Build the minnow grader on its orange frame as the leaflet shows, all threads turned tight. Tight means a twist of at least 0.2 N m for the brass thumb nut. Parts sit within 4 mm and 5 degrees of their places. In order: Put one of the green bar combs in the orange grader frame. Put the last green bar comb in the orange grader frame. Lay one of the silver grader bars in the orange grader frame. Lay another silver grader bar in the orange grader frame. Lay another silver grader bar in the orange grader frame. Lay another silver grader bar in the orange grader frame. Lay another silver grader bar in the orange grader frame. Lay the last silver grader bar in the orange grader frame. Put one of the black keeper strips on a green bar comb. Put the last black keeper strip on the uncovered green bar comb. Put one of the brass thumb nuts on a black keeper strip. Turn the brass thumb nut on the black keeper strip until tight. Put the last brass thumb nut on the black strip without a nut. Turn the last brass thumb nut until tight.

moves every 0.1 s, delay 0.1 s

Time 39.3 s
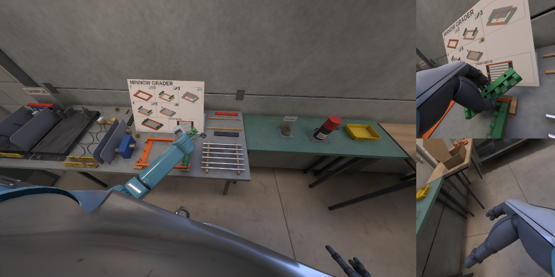C552 R609647244506549587586542471096t515488623i521606624m504606625e621564181 L466647366509593535563522426025t515474624i524434625m506434625e434610272 E518552

L460500492496483496500
L461500492494483496500
L462500492493483497500
L463500493492483497500
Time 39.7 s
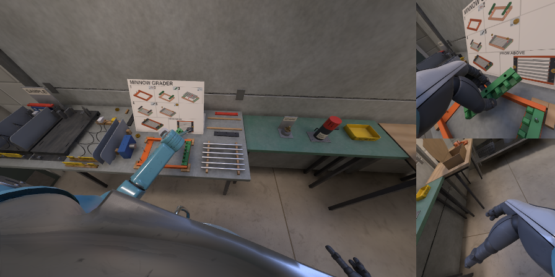C552 R609647244506549587586542471096t515488623i521606624m504606625e621564181 L449647363506595531581513443025t515474624i524434625m506434625e432611269 E518552

L464500493491484498500
L465500494490484498500
L465500494490484499500
L465500494490484499500
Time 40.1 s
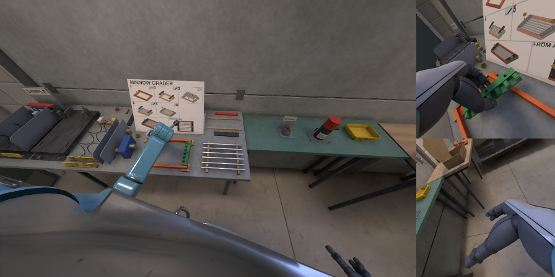C552 R609647244506549587586542471096t515488623i521606624m504606625e621564181 L434648359504598519593503463025t515474624i524434625m506434625e431610271 E518552

L465499494490485500500e494494515
L467500494491485500500
L471500495492486501500
L478500496493490501500
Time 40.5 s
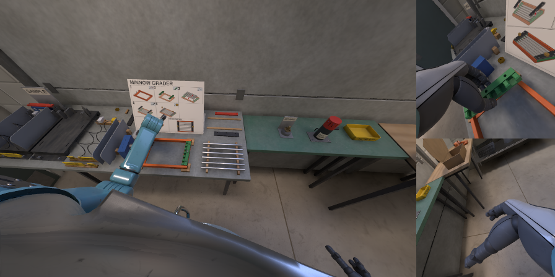C552 R609647244506549587586542471096t515488623i521606624m504606625e621564181 L420648356502600506599499485025t515474624i524434625m506434625e430608277 E518552

L485499497495493501500
hold
L498500500
hold
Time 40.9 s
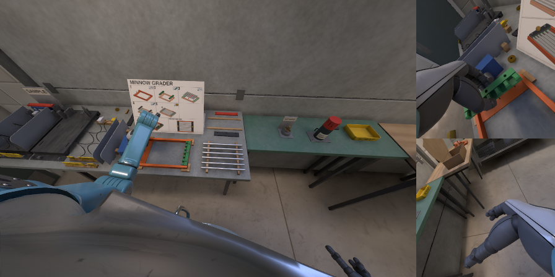C552 R609647244506549587586542471096t515488623i521606624m504606625e621564181 L414648355501600500600499494025t515474624i524434625m506434625e429606280 E518552

hold
L499501499500499500500
L498503498499497499500
L498505498
L499507499
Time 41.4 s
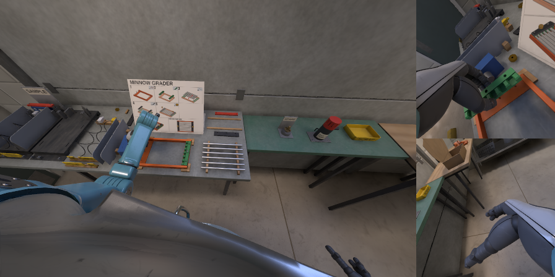C552 R609647244506549587586542471096t515488623i521606624m504606625e621564181 L414649354501600499600499496025t515474624i524434625m506434625e429606281 E518552

L500507500
L500506500
hold
L500502500
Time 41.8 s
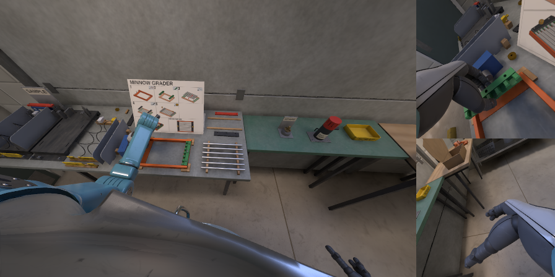C552 R609647244506549587586542471096t515488623i521606624m504606625e621564181 L414651354501600499600498496025t515474624i524434625m506434625e430606281 E518552

hold
hold
L500504500500499500500
L500510500
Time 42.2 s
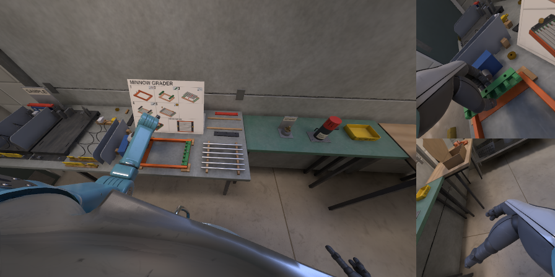C552 R609647244506549587586542471096t515488623i521606624m504606625e621564181 L414652354501600499600499496025t515474624i524434625m506434625e430606281 E518552

L500514500
L500515500
L500515500
L500513500
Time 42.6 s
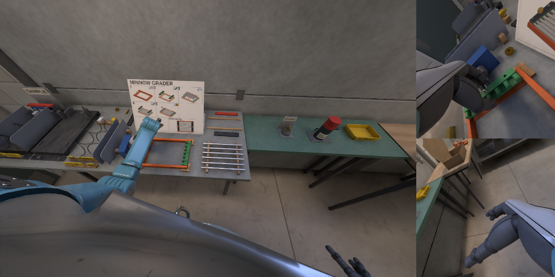C552 R609647244506549587586542471096t515488623i521606624m504606625e621564181 L414658354501600499600499497025t515474624i524434625m506434625e431607281 E518552

L500508500t503481494i498510497
L500503500
hold
hold
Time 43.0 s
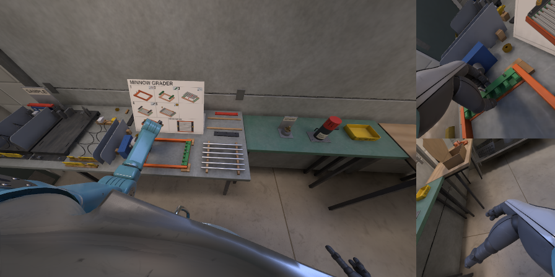C552 R609647244506549587586542471096t515488623i521606624m504606625e621564181 L414661354501600499600499497025t515474624i524434625m506434625e431607281 E518552

Lt502491498i499505499m500504499
Lt500500501i501500500m500501500
Lt500501500i500499500m500499500
Lt500501500i500498500m500498500
Lt500501499i500498500m500497500
Li500498500
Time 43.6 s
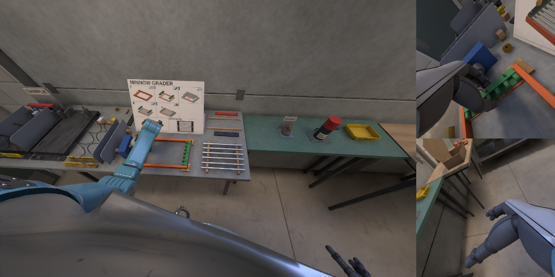C552 R609647244506549587586542471096t515488623i521606624m504606625e621564181 L414661354501600499600499497029t515476624i524432625m506432625e431607281 E518552

Lt500501500
hold
L500496500i500499500
L500488500i500499500
L502479498501501500500m500499500
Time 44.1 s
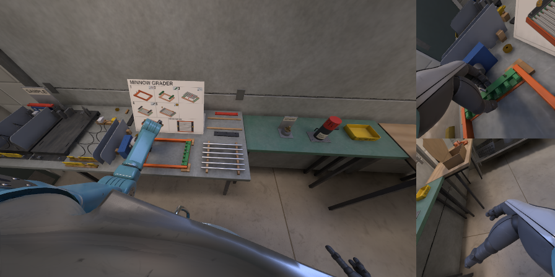C552 R609647244506549587586542471096t515488623i521606624m504606625e621564181 L414659354501600499600498497032t515477624i524431626m506430625e431607281 E518552

L507470494503503500500
L515472489505507500500e492506480
L523482483508512501500
L529491479509515501500
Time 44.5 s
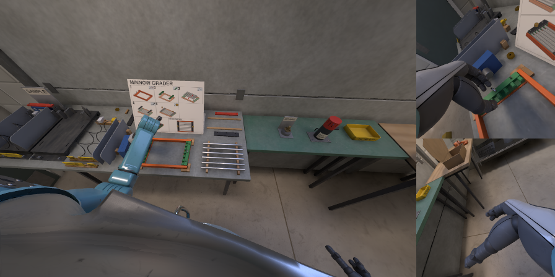C552 R609647244506549587586542471096t515488623i521606624m504606625e621564181 L418648351501600505599499490033t515477624i524430626m506429625e429608276 E518552

L531493477509515501500
L532493477509515502500
L532493476509516502500
L532493476509516502500e490499466
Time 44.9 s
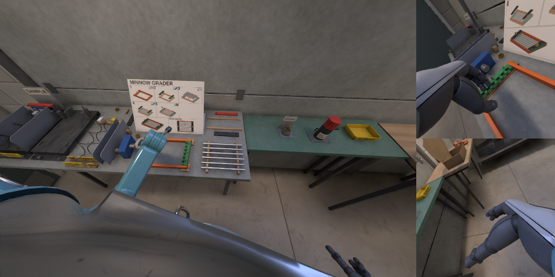C552 R609647244506549587586542471096t515488623i521606624m504606625e621564181 L431645342501598519595505468033t515477624i524430626m506429625e428611260 E518552

L533493476508516502500
L534493476507517502500
L534493476507517503500
L533493477507516503500e491495479
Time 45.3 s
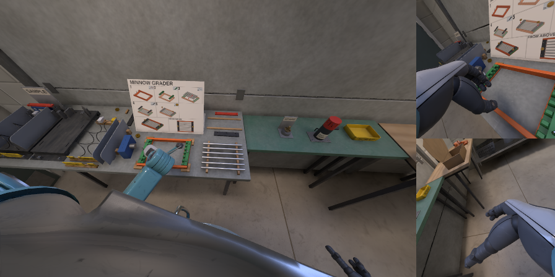C552 R609647244506549587586542471096t515488623i521606624m504606625e621564181 L445642332504595529584513447033t515477624i524430626m506429625e424611246 E518552

L531493478506515502500e491495484
L525494482504513502500e493496488
L518496487502509502500e496497492
L511498493501506501500
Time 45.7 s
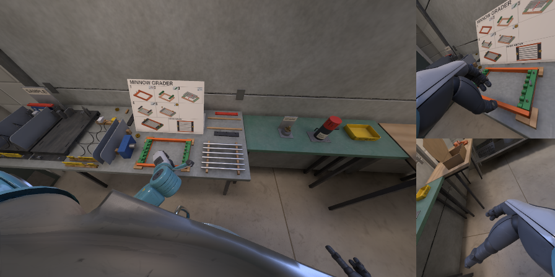C552 R609647244506549587586542471096t515488623i521606624m504606625e621563181 L458638324507593536571521432033t515477624i524430626m506429625e421609238 E518552

L505500497
hold
L500500500
hold
B498496500
B491486501
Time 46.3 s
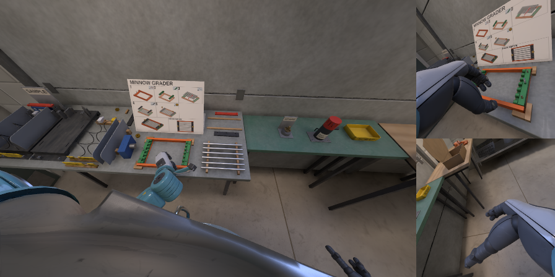C552 R609647244506549587586542471096t515488623i521606624m504606625e621564181 L460638323508593536568521430033t515477624i524430626m506429625e420608237 E518552

B484473502
B480466502
B481469502
B488480502
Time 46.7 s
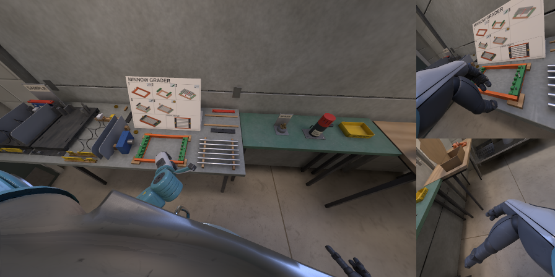C552 R609647244506549587586542471096t515488623i521606624m504606625e621564181 L460638323508593536568521430033t515477624i524430626m506429625e420608237 E519552

hold
hold
hold
hold
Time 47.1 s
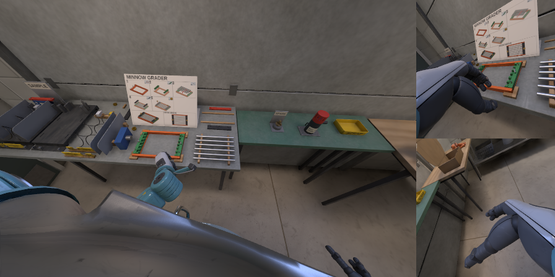C552 R609647244505549587586542471096t515488623i521606624m504606625e621564181 L460638322508593536568521430033t515477624i524430626m506429625e420608237 E518552

hold
hold
hold
L506502502500503501500t501495500i500506500m500505500
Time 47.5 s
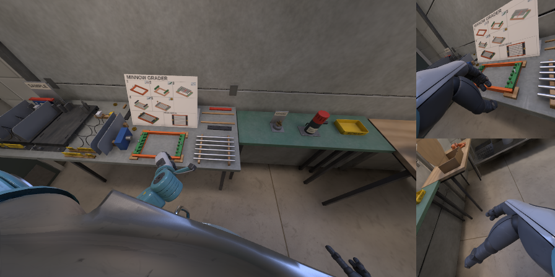C552 R609647244506549587586542471096t515488623i521606624m504606625e621564181 L460638323508593536568521430033t515477624i524430626m506429625e420608237 E518552

L513503503501506502500
L521505505502509503500t500495500i500506500m500505500
L527507508502512504500t500496500m500504500
L532509509502515506500t500496499i499503499m500502499
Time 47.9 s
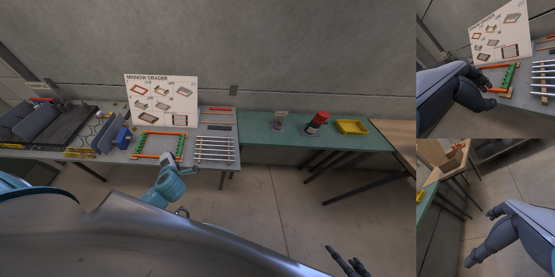C552 R609647244506549587586542471096t515488623i521606624m504606625e621564181 L465640324508593537562524425023t515473624i524435626m506434625e421609239 E518552

L535509509503516506500t500499500i500501500m500502500
L536509509503516506500t500497499i500502499m500502499e509504519
L536509510503515507500t501492498i499504499m500505499e510504521
L535509510503515508500t500499500i500501500m500501500
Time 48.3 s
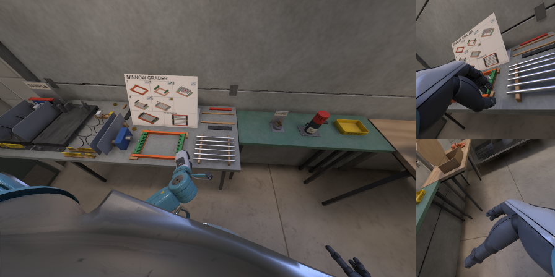C552 R609647244506549587586542471096t515488623i521606624m504606625e621564181 L479643328508592538541532415018t515470624i524438625m506437625e425611246 E518552

L536509509503516508500t500494499i499502500m500502499
L536509509503516508500t499504502i501497501m500497501
L534509509503515508500
L531508509502513507500
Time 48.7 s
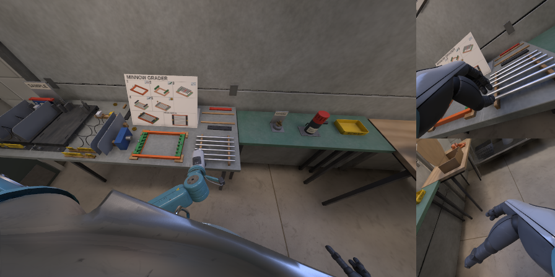C552 R609648244506549587586542471096t515488623i521606624m504606625e621564181 L494647332505591541517540410011t516465623i523440625m506439624e431612254 E518552

L528507507502512507500t500502500
L521505505502509505500i500499500
L515504504501506504500
L508502502500503502500
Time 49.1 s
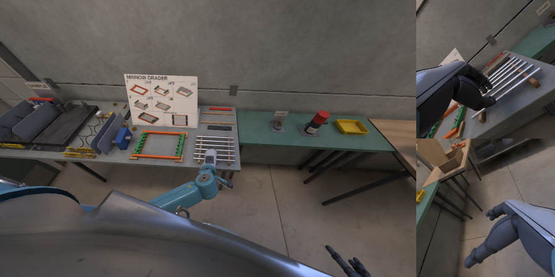C552 R609648244506549587586542471096t515488623i521606624m504606625e621564181 L506650335503590544497544410017t515469624i524437625m506437625e437613260 E518552

hold
hold
hold
hold
hold
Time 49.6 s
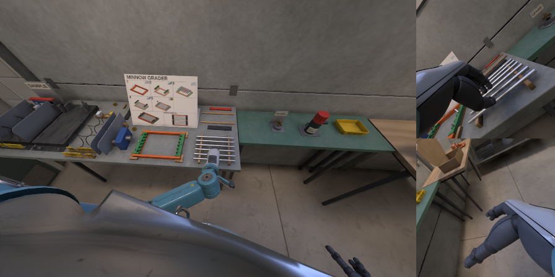C552 R609647244506549587586542471096t515488623i521606624m504606625e621564181 L508651336503590543494544410018t515470624i524437625m506436625e438613261 E518552

L500506505
L500511510e501499509
L501515510
L500517506
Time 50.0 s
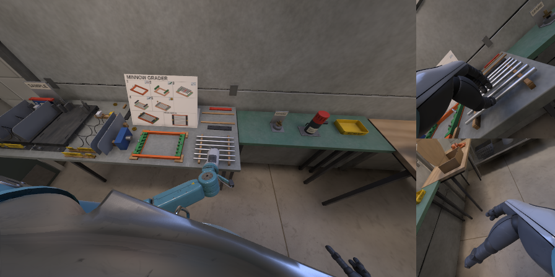C552 R609647244506549587586542471096t515488623i521606624m504606625e621564181 L508654339503590544494544410018t515470624i524437625m506436625e439613263 E518552

L500516502500501500500
L500512501
L501506500
hold
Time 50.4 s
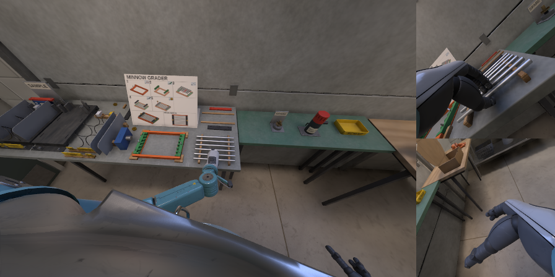C552 R609647244506549587586542471096t515488623i521606624m504606625e621564181 L508660340503590544493544410018t515470624i524437625m506436625e440612264 E518552

hold
L500500500
Lt500498500i500503500m500503500
Lt500495500i500505500m500505500
Li500505500
Lt500496500i500505500m500505500
